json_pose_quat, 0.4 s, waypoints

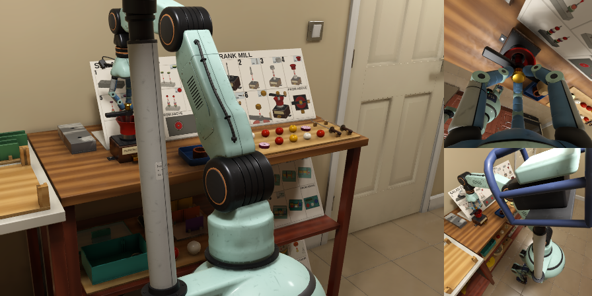R 549 38 171, 0 0 -100, 6 -100 0, 20, tips 0 -17 147, 16 9 146, -16 9 146. Base. Camera -824 517 600, 80 -48 -37, -50 -86 4
{"arm": {"position": [0.549, 0.038, 0.171], "rotation": [0.001, 1.000, 0.030, 0.001], "gripper": 0.020, "thumb": [0.000, -0.017, 0.147], "index": [0.016, 0.009, 0.146], "middle": [-0.016, 0.009, 0.146]}, "base": [0.000, 0.000, 0.000]}

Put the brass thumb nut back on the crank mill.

{"arm": {"position": [0.548, 0.037, 0.170], "rotation": [0.003, 0.912, -0.410, 0.002], "gripper": 0.006, "thumb": [0.000, -0.003, 0.140], "index": [-0.001, 0.000, 0.137], "middle": [-0.002, -0.002, 0.138]}}
